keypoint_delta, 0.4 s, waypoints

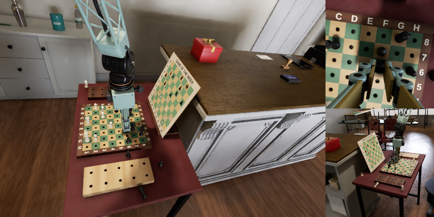R -64 601 533, 10 99 4, 29 1 -96, 18. Base. Camera 662, 12 65 75, 98 -19 0

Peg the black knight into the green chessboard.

R500501499495500513505500485 B500500500
